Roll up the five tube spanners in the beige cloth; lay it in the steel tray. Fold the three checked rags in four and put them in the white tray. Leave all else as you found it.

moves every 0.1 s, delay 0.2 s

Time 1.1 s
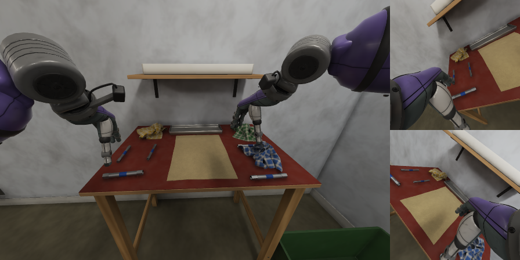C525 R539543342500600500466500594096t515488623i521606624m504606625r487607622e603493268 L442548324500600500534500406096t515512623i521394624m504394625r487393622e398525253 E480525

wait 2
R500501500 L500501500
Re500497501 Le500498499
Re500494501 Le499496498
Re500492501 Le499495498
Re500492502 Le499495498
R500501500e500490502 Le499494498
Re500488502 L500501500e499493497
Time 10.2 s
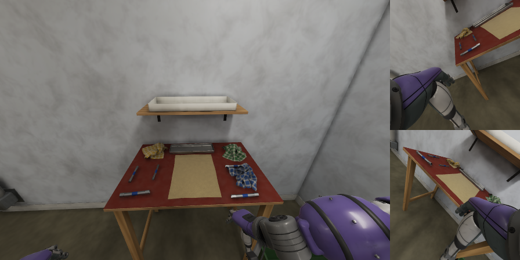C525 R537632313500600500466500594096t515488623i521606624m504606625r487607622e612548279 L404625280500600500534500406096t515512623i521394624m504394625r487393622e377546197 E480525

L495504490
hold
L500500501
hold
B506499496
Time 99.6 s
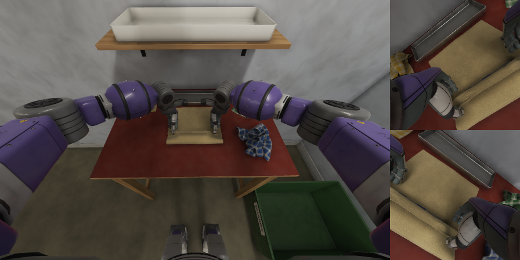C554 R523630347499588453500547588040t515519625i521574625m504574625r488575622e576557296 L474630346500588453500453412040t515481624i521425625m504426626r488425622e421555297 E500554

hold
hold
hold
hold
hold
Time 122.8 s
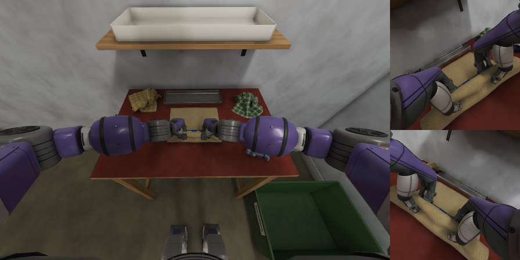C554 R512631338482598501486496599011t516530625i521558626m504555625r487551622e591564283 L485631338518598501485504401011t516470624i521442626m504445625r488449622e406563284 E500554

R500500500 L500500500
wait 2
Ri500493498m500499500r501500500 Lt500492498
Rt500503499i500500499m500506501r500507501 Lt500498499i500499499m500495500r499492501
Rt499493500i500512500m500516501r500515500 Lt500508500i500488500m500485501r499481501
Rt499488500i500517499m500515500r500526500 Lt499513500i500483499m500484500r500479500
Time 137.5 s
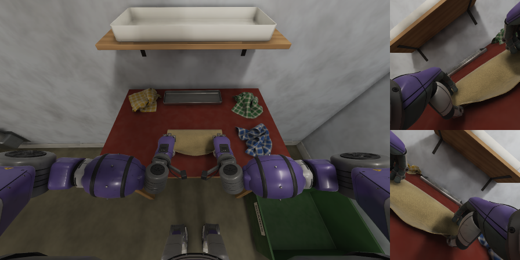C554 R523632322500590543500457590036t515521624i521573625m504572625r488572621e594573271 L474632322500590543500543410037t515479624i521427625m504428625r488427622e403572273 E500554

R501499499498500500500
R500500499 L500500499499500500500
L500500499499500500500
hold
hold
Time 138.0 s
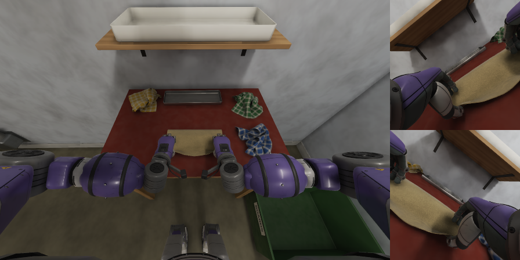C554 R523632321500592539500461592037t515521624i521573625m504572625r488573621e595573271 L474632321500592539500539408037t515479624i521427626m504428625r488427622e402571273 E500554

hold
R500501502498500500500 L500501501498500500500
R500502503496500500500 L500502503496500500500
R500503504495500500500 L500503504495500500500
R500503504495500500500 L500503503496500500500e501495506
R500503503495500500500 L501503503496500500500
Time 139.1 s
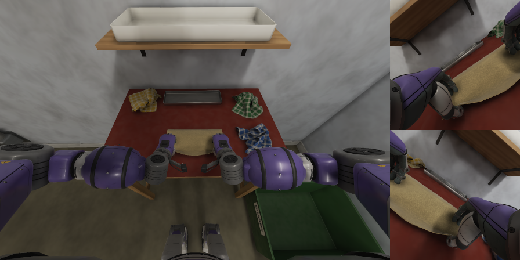C554 R523634323500595530500470595037t515521624i521573625m504572625r488573621e594571273 L474634323500596530500530404037t515479624i521427626m504428625r488427622e403569276 E500554

hold
hold
R500501498t500504500i500496500m500495500r500496500 L500501498t500495500i500506500m500504500r500505500
R500501497i500495500r500495500 L500501497m500505500r500506500
R500502497t500504500i500495500m500495500 L500501496t500495500i500506500r500506500
R500501497t500503500i500495500m500495500r500495500 L500501497t500496500i500506500m500505500r500506500
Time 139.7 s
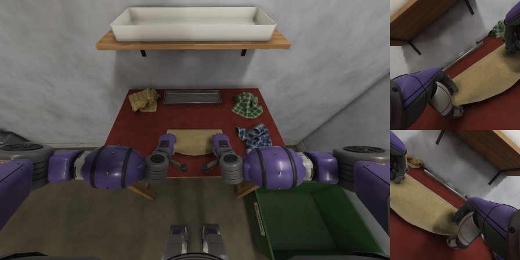C554 R523634322500595530500470595035t515522624i521572625m504572625r488572621e594571274 L474634323500595530500530405035t515478624i521428626m504428625r488428622e403569275 E500554

R500501497t500503500i500495500m500495500r500495500 L500501497t500496500i500506500m500505500r500506500
R500501497t500503500i500495500m500495500 L500501497i500507499m500505500r500506500
R500501497t500503500i500495500m500495500r500495500 L500501497t499496500i500507499m500505500r500506499
R500501496t500504500i500495500m500495500r500495500 L500501497t499496500i500506500m500505500r500506499
R500501497i500495500m500495500 L500501496t500496500m500505500r500506500
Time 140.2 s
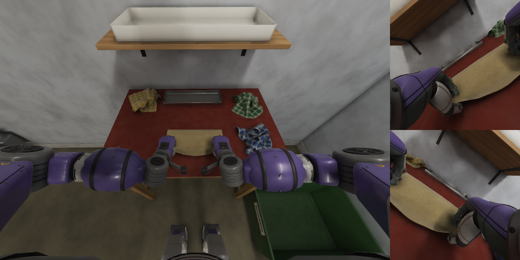C554 R523634321500595530500470595023t515527624i521565625m504564625r488565621e594571273 L474634321500595530500530405020t516472624i521438626m504436625r488437622e403569275 E500554

R500501497t500504500i500495500m500495500r500495500 L500501496t500496500i500504500m500505500r500505500
R500501497t500504500i500495500m500495500r500495500 L500501497t500496500i500506500m500505500r500505500
R500501497t500504500i500494500m500494500r500495500 L500501497t500496500i500506500m500505500r500505500
R500501498t500504500i500494500m500494500r500495500 L500501498t500495500i500506499m500505500r500505500
Rt500504500i500494499m500494499r500495500 Lt500495500i500506498m500505500r500505500
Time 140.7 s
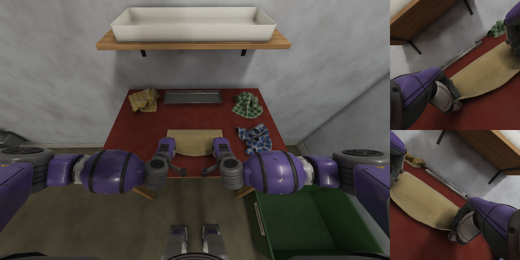C554 R523635319500595530500470595009t515532624i521557626m504556626r488557622e595572272 L474635319500595530500530405006t515466624i521446626m504444625r488447622e403570274 E500554

Rt499504500i500494498m500494499r500495500 Lt500495500m500505500
Rt499504500i500495499m500496500r500495500 Lt500493500m500505500
Rt500505500r500496500 Lt501493498i499504499m500501499
Rt500506500 Lt502486495i499507497m501504498
Rt500504499i499498499 Lt502479492i498511495m501506497
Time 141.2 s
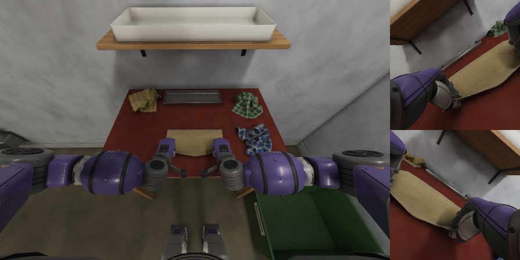C554 R523635319500595530500470595000t515536625i522550625m504548625r487550622e595572272 L474635319500595530500530405000t514463626i522452625m504451626r487453622e403570274 E500554

Rt501510497i499495498m501497498 Lt503479492i498512495
Rt501516494i498491496m501495497
Rt502521492i498488495m501494496
Lm500505497
L500500500
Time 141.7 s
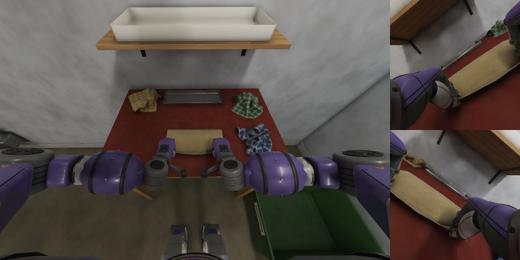C554 R523635319500596530500470596000t515538625i522550625m504548626r487547622e595572272 L474635319500596530500530404000t514461625i521452625m504452626r487453622e403570274 E500554

hold
hold
hold
R500496500 L500496500
R501490499 L500491499
R501484499 L500484499
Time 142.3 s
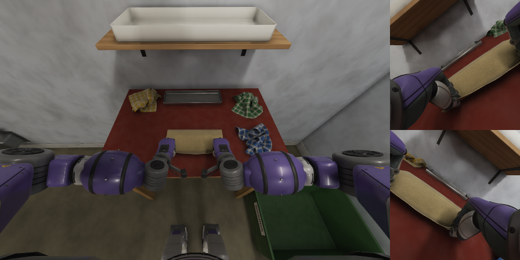C554 R523635319500595530500470595000t514538625i520550625m504548626r487547622e594572272 L474635319500595530500530405000t514461625i521452625m504452625r487453622e403570274 E500554

R500481499e504492504 L500481499
R500479500e504490505 L499478500
R500479501e504491505 L499478501
R500478503499500500500 L500478503499500500500
R500480505 L500481505e498489507
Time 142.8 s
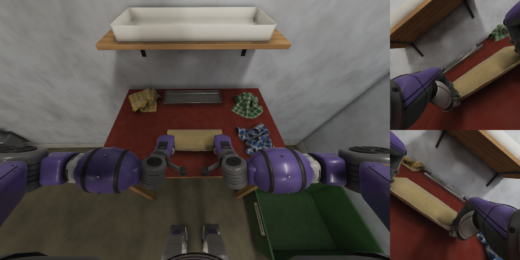C554 R523627318500595530500470595000t514538625i520550625m504548626r487547622e596569273 L474627318500596530500530404000t514461625i521452625m504452625r487453622e401568274 E500554

R500478507 L500478508
R500480508499500500500 L500480508499500500500
R500481508 L500481508498500500500
R500481510498500500500 L500481509
R500481512498500500500 L500481512498500500500
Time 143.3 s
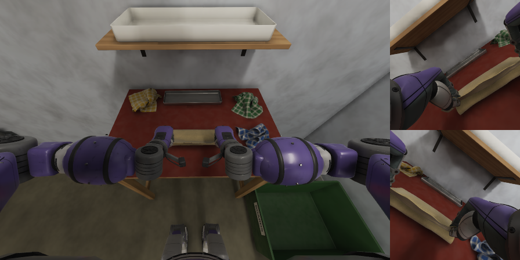C554 R523616321500596528500472596000t514538625i520550625m504548626r487547622e598564276 L474616321500596528500528404000t513461625i521452625m504452625r487453622e399562277 E500554

R500483515497500500500 L500483515497500500500
R500485516497500500500e499486511 L499485516497500501500
R500485517497500500500 L500485517497500500500e501486510
R500484517497500500500 L500484517497500500500
R500483516496500500500 L500483516496500500500
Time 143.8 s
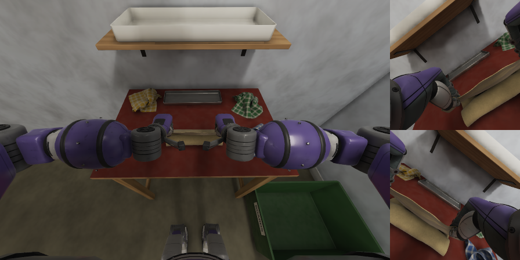C554 R523607327500597524500476597000t514538625i520550625m504548626r487547622e598559280 L474607327500597524500524403000t513461625i521452625m504452625r487453622e399557280 E500554

R500483514496500500500 L500483514496500500500
R500483513496500500500 L500483513496500500500
R500485511496500500500 L500485510496500500500
R500489507 L500489507497500500500
R500494503499500500500 L499494504
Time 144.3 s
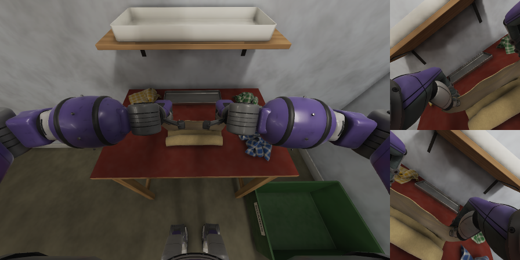C554 R523599335500598518500482598000t514538625i520550625m504548626r487547622e597552284 L474599335500598518500518402000t513461625i521452625m504452625r487453622e400550285 E500554

hold
hold
hold
hold
hold
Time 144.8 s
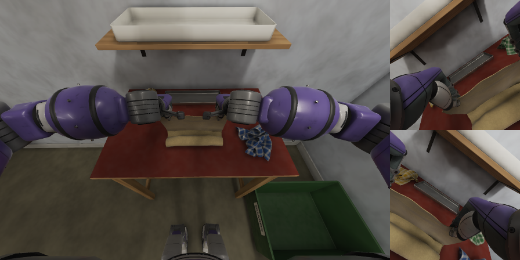C554 R523596337500599515500485599000t514538625i520550625m504548626r487547622e597550285 L474596337500599515500515401000t513461625i521452625m504452625r487453622e400548286 E500554

hold
R500499500 L500498499
R501498499 L500497499
R501496499 L500496499
R500495498 L500495498
R500494498 L500494498
R500494498 L499493498
R500494498 L500494498
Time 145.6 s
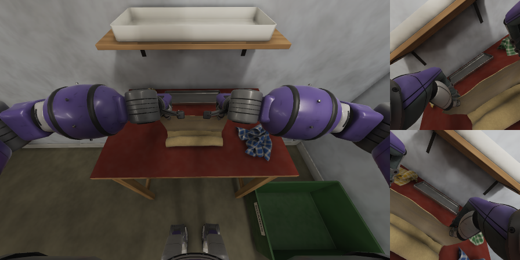C554 R523594336500599515500485599000t514538625i520550625m504548626r487547622e597550285 L474594336500599515500515401000t513461625i521452625m504452625r487453622e400548286 E500554

R500494498 L500494498
R500494498 L500494498
R500494498 L499494498
R500494498 L500494498e499494501
R500494498 L500494498
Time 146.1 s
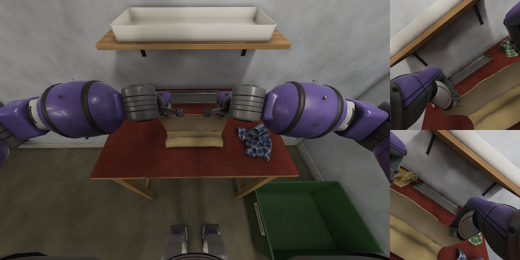C554 R523591335500599515500485599000t514538625i520550625m504548626r487547622e597549286 L474591335500599515500515401000t513461625i521452625m504452625r487453622e399547286 E500554

R500495498 L500495498
L500497499
R501498500
R501499500 L500499500
hold
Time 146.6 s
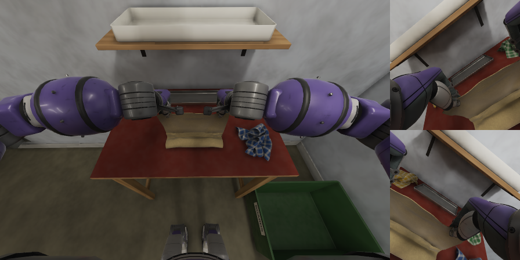C554 R523589335500599515500485599000t514538625i520550625m504548626r487547622e598548286 L474589335500599515500515401000t513461625i521452625m503452625r487453622e399545286 E500554

hold
hold
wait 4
R500501496499500500500 L500501496499500500500
R500503492498500500500 L500503492498500500500
R500505488497500500500 L500505487497500500500
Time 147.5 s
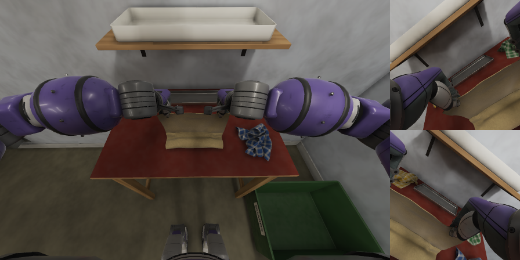C554 R523589334500599515500485599000t514538625i520550625m504548626r487547622e598548286 L474589335500599515500515401000t513461625i521452625m503452625r487453622e399545286 E500554

R500506484496500499500e501499500 L500506484496500500500
R500507482495500499500 L500506482495500500500
R500506482495500500500 L500507482495500500500
R500508483495500500500 L500508483496500500500
R501509483496500500500 L500509483496500500500
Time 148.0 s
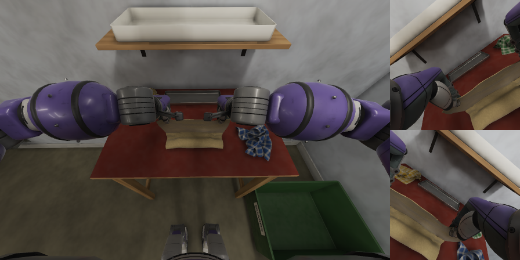C554 R523591329500599511500489599000t514538625i520550625m504548626r487547622e598548285 L474591329500599510500510401000t513461625i521452625m503452625r487453622e399546285 E500554

R500510484497500500500 L500510484497500500500
R500512485498500500500 L499512485497500500500e498503497
R500512485498500500500 L500512485
R500512486498500500500 L500512486498500500500
R500513486498500500500 L500512486
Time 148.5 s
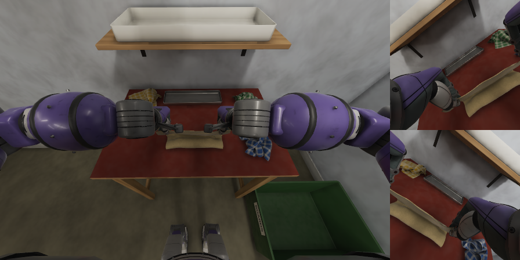C554 R523596319500600503500497600000t514539625i520550625m504548626r487547622e599551283 L474596319500600503500503400000t513461625i521452625m503452625r487453622e398548284 E500554

R500513486498500500500 L500513486498500500500
R500513487 L500514487
R500514488e501505496 L500515488
R500516489 L500516489
R500517490 L500516490
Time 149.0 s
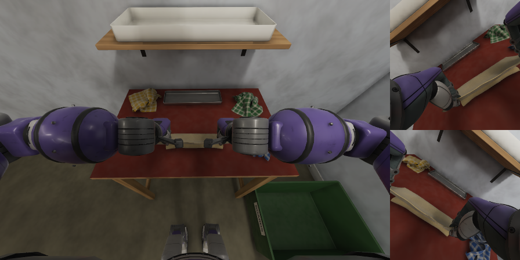C554 R523603312500600500500500600000t514539625i520550625m504548626r487547622e599555281 L474603311500600500500500400000t513461625i521452625m503452625r487453622e398552282 E500554

R500517491 L500517491
R501517491 L500517491
R501517491 L500518491e501507497
R500518492 L500517492
R500518494501500500500 L499517494501500500500
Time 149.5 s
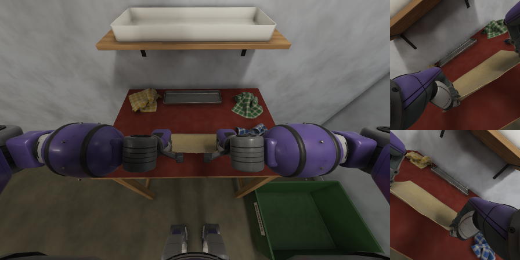C554 R523611306500600500500500600000t514539625i520550625m504548626r487547622e599559278 L474611306500600500500500400000t513461625i521452625m503452625r487453622e398558279 E500554

R500518495502500500500 L499519494502500500500
R500518494503500500500 L500519495503500500500
R500519495503500500500e498507495 L500518495503500500500
R500519496503500500500e498507496 L500518496503500500500
R500517497504500500500e498508495 L500517497504500500500
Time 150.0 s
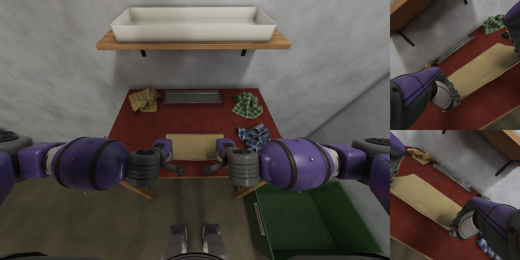C554 R523621303500600503500497600000t514539625i520550625m504548626r487547622e599565275 L474621303500600503500503400000t513461625i521452625m503452625r487453622e398562276 E500554

R501518498505500500500e498510493 L500518498505500500500
R501517500507500500500e498510493 L500517499506500500500
R500514500506500500500 L500514500506500500500
R500510500504500500500 L500510500504500500500
R500505500 L500505500502500500500
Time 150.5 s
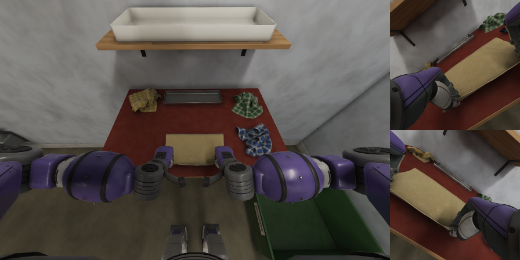C554 R523630302500599511500489599000t514539625i520550625m504548626r487547622e598569272 L474630302500599511500511401000t513461625i521452625m503452625r487453622e400567273 E500554

hold
hold
hold
Rt502514496i500494498m500499499r499505502 Lt503486495i499505498m501500499r499495502
Rt500489502i502517504m499522504r498521505 Lt501511502i501481504m500478504r498479505
Rt500461501i501544502m499544503r496548502 Lt501539501i501455503m500455502r496452502
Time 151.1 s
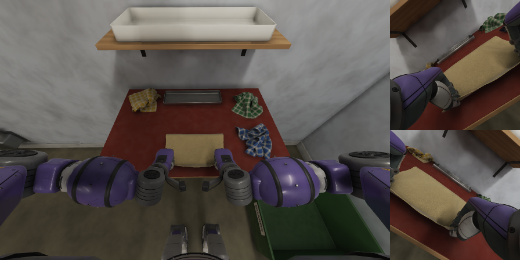C554 R523633302500599515500485599000t514539625i520550625m504548626r487547622e597571271 L474633302500599515500515401000t513461625i521452625m503452625r487453622e400569272 E500554

Rt500451499i500548500m500547501r499546499 Lt502549499i500450501m500453500r500454500
Rm501531497r501532497 Lt501540497i499462498
Ri500517496m501519496r504515497 Li499478496m501482497r503485497
Rr502508498 Lm500492498r502491497
hold
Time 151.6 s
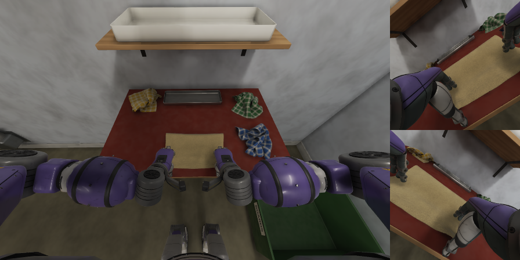C554 R523633302500599515500485599076t515501626i521592628m503592629r484593625e597571271 L474633302500599514500514401075t515499626i521410628m504407628r485407625e400569272 E500554

Ri500504499r500503499
hold
hold
hold
hold
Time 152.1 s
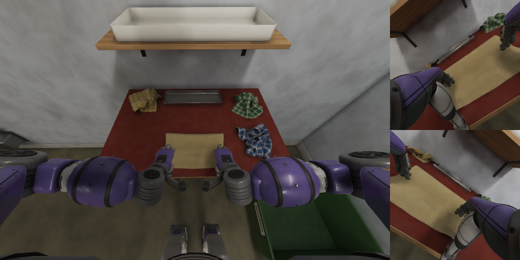C554 R523633302500599515500485599096t515490624i521603625m504604626r487605622e597571271 L474633302500599514500514401096t515511623i521396624m504396625r488395622e400569272 E500554

hold
R500498500 L500499500
R500495501498500500500 L500496501498500500500
R500491502496500500500 L499491502496500500500
R500488503494500500500 L500487503494500500500
R500486504493500500500 L500486504493500500500
R500486504493500500500 L500486505493500500500e498487510
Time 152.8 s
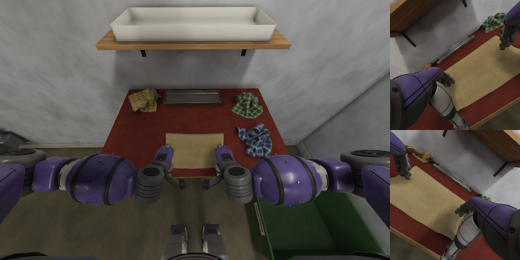C554 R523631302500599512500488599096t515490624i521604625m504604626r487605622e597570271 L474631302500599512500512401096t515511623i521396624m504396625r488395622e400568273 E500554

R498487507494499501500 L502487507494501499500
R496491511496498502500 L504491510495502498500
R494493515497498503500 L506493514497503497500
R493495517498497503500e499490508 L507495518499503497500
R492495519500497504500e499491508 L508496519500503497500
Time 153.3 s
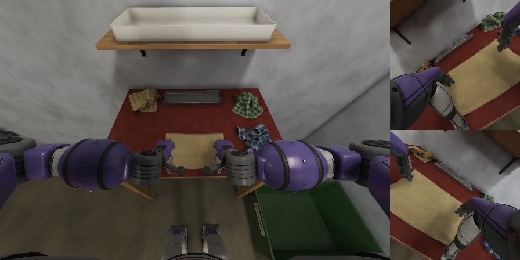C554 R522624305498600501499499600096t515490624i521604625m504604626r487605622e598565275 L475624305502600501499501400096t515511623i521396624m504396625r488395622e399562277 E500554

R492496520500497504500 L508496520500503496500
R492497519500497504500 L508497519500503496500
R492496519500497504500 L508496519500503496500
R492497519500497504500 L508496519500503496500
R492497520500496504500 L508496519500503496500
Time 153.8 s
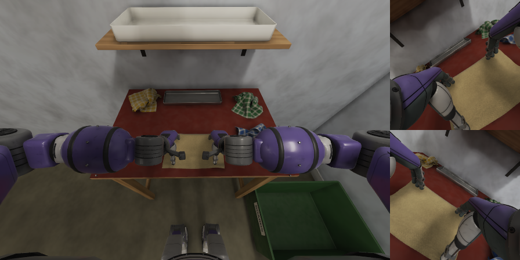C554 R518622314493600499494501600096t515490624i521604625m504604626r487605622e598561278 L478622314507600499494499400096t515511623i521396624m504396625r488395622e399559279 E500554

R491496520500496504500 L508496520500503495500e502493507
R491496520500497504500 L508497520500504495500e503492507
R493497517500498504500 L507497518500503496500
R495497513500498503500 L505497514500502497500
R497499508500498502500 L503499508
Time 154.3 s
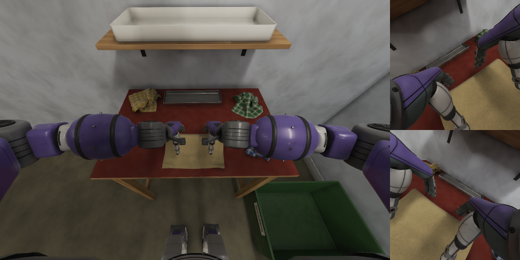C554 R514620324486599498488500599096t515490624i521604625m504604626r487605622e596559281 L483620324515599498488500401096t515511623i521396624m504396625r488395622e401556283 E500554

hold
hold
L500500500
R500500500
R500500497 L500501496
R500501490 L500501490
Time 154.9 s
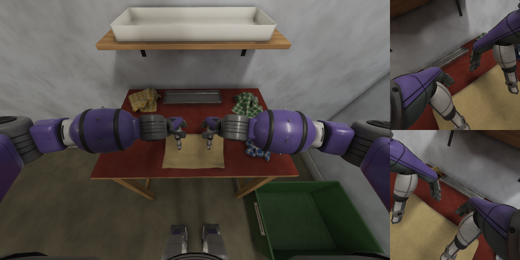C554 R512620329482598498485500599096t515490624i521604625m504604626r487605622e595559282 L485620329518598497485500401096t515511623i521396624m504396625r488395622e402556284 E500554

R500503482e504501496 L500502482
R500503474 L500503474
R500503470 L500504470
R500504468 L500504469
R500507471 L500507472
